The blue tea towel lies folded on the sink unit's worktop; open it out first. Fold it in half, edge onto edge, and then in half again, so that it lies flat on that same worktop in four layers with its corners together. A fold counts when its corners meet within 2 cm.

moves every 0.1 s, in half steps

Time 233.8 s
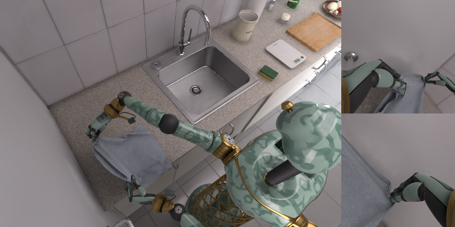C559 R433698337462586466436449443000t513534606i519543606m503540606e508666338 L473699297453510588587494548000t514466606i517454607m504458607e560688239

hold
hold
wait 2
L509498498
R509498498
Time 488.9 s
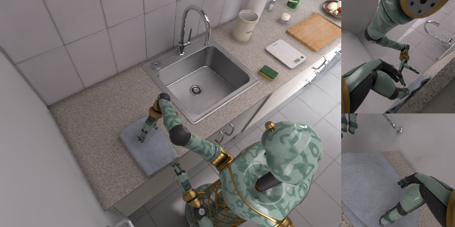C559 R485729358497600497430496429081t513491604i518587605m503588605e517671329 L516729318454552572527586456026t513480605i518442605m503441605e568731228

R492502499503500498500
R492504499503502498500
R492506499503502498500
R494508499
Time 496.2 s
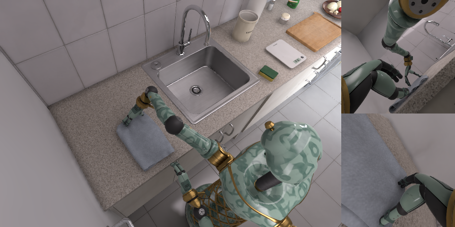C559 R465735381490598514420500439081t513491604i518587605m503588605e513681345 L516729318454552572527586456026t513480605i518442605m503441605e568731228

R504506499
R503510498
R503510498
R504508499
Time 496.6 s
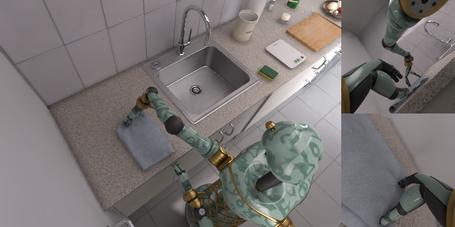C559 R466736380489598514421500439081t512491604i517587605m503588605e513682345 L516729318454551572527586456026t513480605i518442605m503441605e568731228

Ri501500500
hold
Ri502500500
Rt502500500
hold
R503506500i502499500m501500501
R502498499500500500500
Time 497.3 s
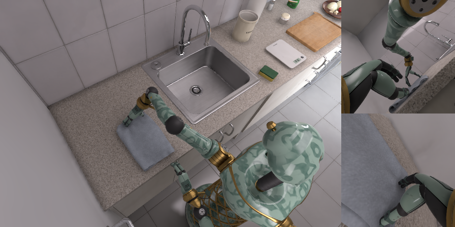C559 R466737380489598514420500439081t512491603i517588604m503588605e513682345 L516729318454551572527586456026t513480605i518442605m503441605e568731229

R503492500t502501500i502498500
R503486500i502497501
R502480496i501496501
R499476488t500500501i499500501
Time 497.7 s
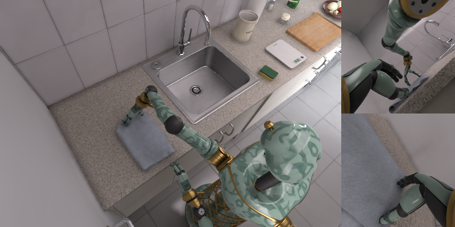C559 R465734380489598514420500439081t514492604i519584605m504588606e513681345 L516729318454552572527586456026t513480605i518442605m503441605e568731228

R491480482502496499500t499499500i498502500m499500499
R483486478502492499500
R477494477500490500500
R478498479498490501500
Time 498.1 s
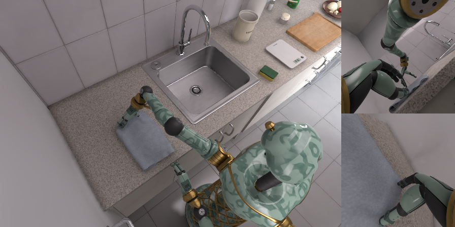C559 R461731376489598514424501436081t513491604i517585606m503588605e513682344 L516729318454551572527586456026t513480605i518442605m503441605e568731228

R486504483i500502499
R493508488500498500500
R498512494
R503516498
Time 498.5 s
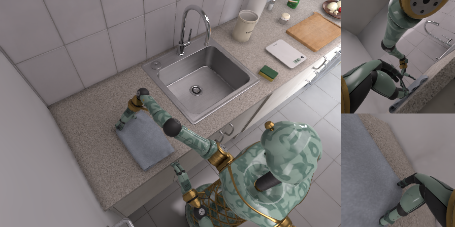C559 R458733374489598513425501433081t513491604i517584606m503588605e512683343 L516729318454551572527586456026t513480605i518442605m503441605e568731228

R506518501
R504516502
hold
Ri500504499
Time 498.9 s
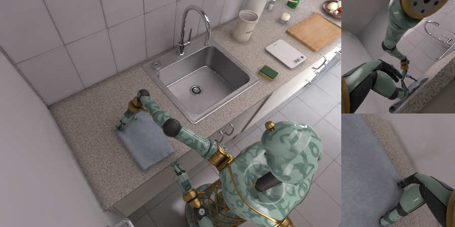C559 R458736374489598513425501433081t513491604i517584606m503588605e511684344 L516729318454551572527586456026t513480605i518442605m503441605e568731228

Ri501505498
R503502498
hold
Ri501504498
Ri501505498
R504504499
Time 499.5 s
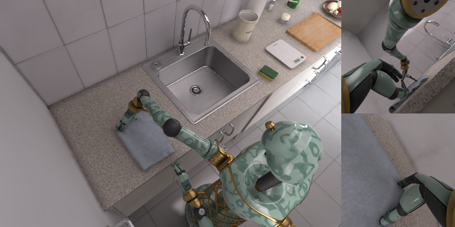C559 R458736374489598513425500434081t513491604i518586605m503588605e511685344 L516729318454551572527586456026t513480605i518442605m503441605e568731228

R504508499i501505498
Ri501505498
Ri501505498
R502506499
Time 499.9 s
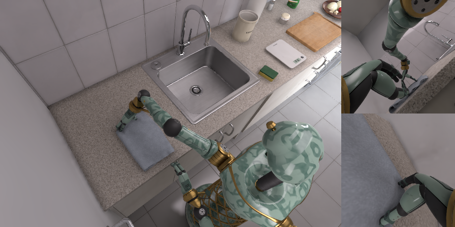C559 R458736374488598513425500433081t512491604i517587605m503588605e511685344 L516729318454551572527586456026t513480605i518442605m503441605e568731228

Ri502505498m501499501
Rt500501500
hold
Rt501501500
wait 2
R503496500
R503486500
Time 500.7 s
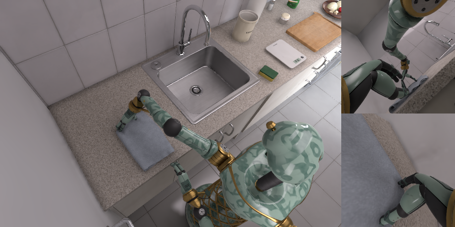C559 R458736374489599513425500434081t513492603i518588605m504588606e511685344 L516729318454552572527586456026t513480605i518442605m503441605e568731228

R506476495i502504498m500499500 L503498498
R514470492500500500500t500499500i500502499 L506494495501500502500
R521470488498498497500i499500500 L508490491506498505500
R526472482494496495500i499500500 L505488486511496507500
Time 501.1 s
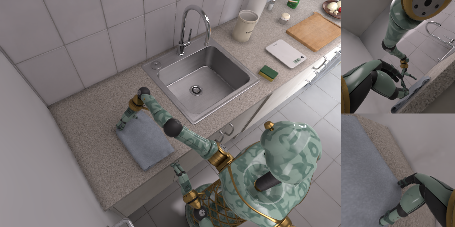C559 R460730372490599512426501433081t513491603i518587605m504587606e512682342 L516728317452548574526588459026t513480605i518442605m503441605e569732228

R528474478494496495500m500501500 L502486483512494509500
R529474475495494494500 L501486482512494509500
R530474474494494492500 L501486482512496509500
R532474473492496493500 L502486480512496509500
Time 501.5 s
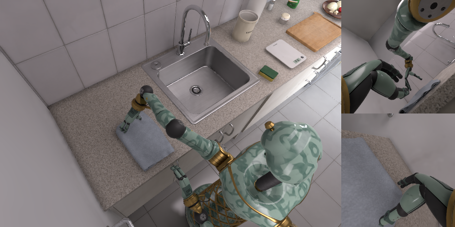C559 R466724367495600506429501430081t513491603i518587605m504588606e514677339 L515725313447538576522592468026t513480605i518442605m503441605e573739228

R532476470492498493500 L503484478515494509500
R531476468492498493500 L503484475516494511500
R531476465494500492500 L502484473517496512500
R528480468495500494500 L503486475515496513500
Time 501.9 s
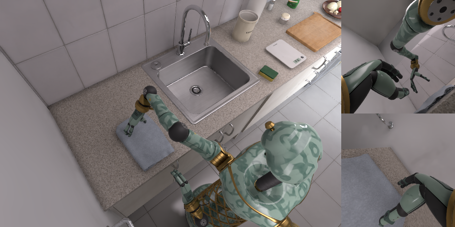C559 R472719359500600502429501430081t513491603i518587605m504588606e516673334 L515721307442525577515597480026t513480605i518442605m503441605e579748231

R518488478 L503492485
L502498496504500502500
R503500500499500498500
hold
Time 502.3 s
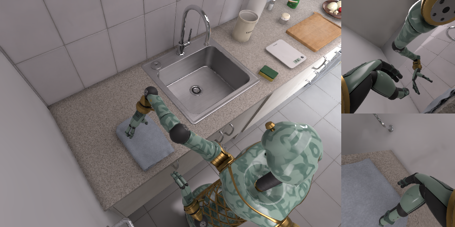C559 R473718358501600500429501429081t513491603i518587605m504588606e517671332 L515720306441521578513598483026t513480605i518442605m503441605e581751234

hold
R515478493 L508494494t500504499i500495500m500496500
R527456489 L511488491t500512499i500487500m500488500
R531450488500500503500 L513488490498498501500t500520500i500479500m500480500
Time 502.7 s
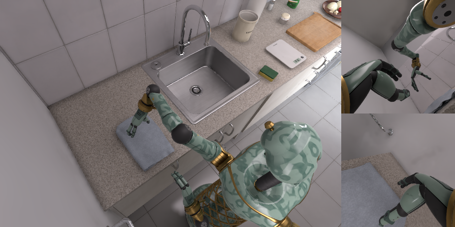C559 R476712357501600500429501429081t513491603i518587605m504588606e519669330 L516719305441521578513598483040t513487604i518434605m503434605e581750232

R531452488 L511488489t500522500i500480500m500477500
R534452489 L507488489t500517500i500487500
R537452489 L505490486i500492500
R546454487 L500492480
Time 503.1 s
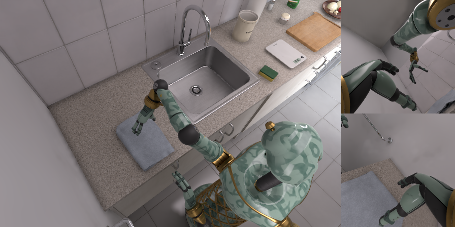C559 R482703354500600500429500429081t513491603i518587605m504588606e524664327 L517717303440522577513598483078t513506604i518416605m503415605e581748229

R553454484 L498494474
R560454479e539476482 L494494469
R564454478e551472483 L491496466
R566456481e549474485 L490496467
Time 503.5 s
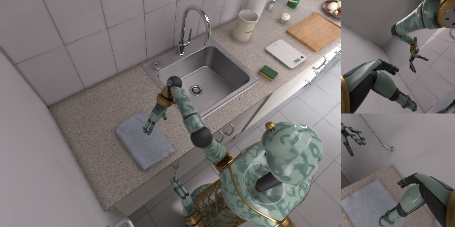C559 R496691350499600500429500429081t513491603i518587605m504588606e534658323 L514715295440522577513598483080t513507604i518415606m503414605e582747225

R561460483 L491496469
R537474489 L495498481
hold
hold
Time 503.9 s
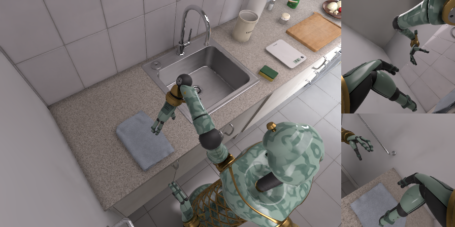C559 R503687348500600500429500429081t513491603i518587605m504588606e540656320 L513715292440522577513598483080t513507604i518415606m503414605e582746224

hold
hold
hold
hold
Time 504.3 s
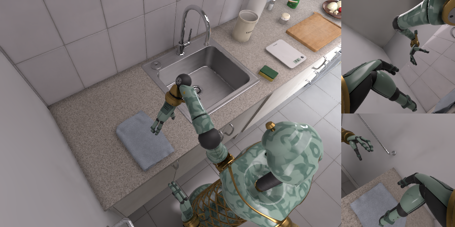C559 R502687348500600500429500429081t513491603i518587605m504588606e540656320 L513715292440522577513598483080t513507604i518415606m503414605e582746224

hold
L504500499
hold
hold
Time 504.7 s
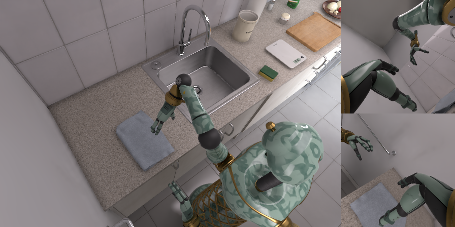C559 R502687348500600500429500429081t513491603i518587605m504588606e540656320 L513715292440522577513598483080t513507604i518415606m503414605e583746224

hold
hold
hold
hold
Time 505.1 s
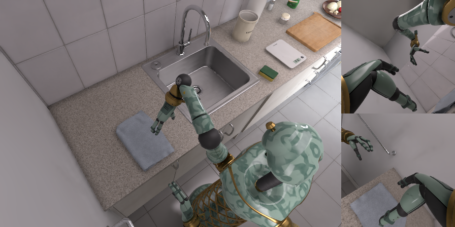C559 R502687348500600500429500429081t513491603i518587605m504588606e540656320 L513715292440522577513598483080t513507604i518415606m503414605e583746224

done
